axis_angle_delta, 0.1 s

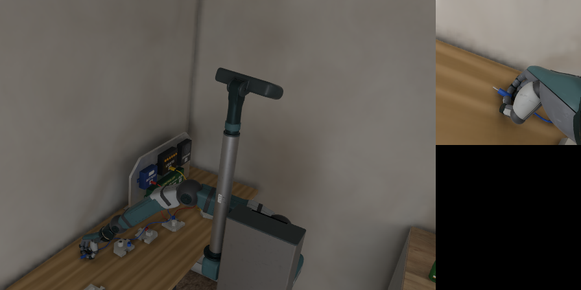R -156 720 815, -34 6 -94, 18 98 0, 0, tips 18 35 105, 19 56 107, 7 44 71. Base. Camera -1124 -303 2020, 81 40 -42, 48 -87 11

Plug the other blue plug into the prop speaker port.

position: 0.0 0.0 1.3; rotation: -0.07 0.76 0.65 0.2; thumb: 0.1 0.9 -0.4; index: 0.2 -1.0 -0.5; middle: 0.0 0.0 -0.2
base: 0.0 0.0 0.0
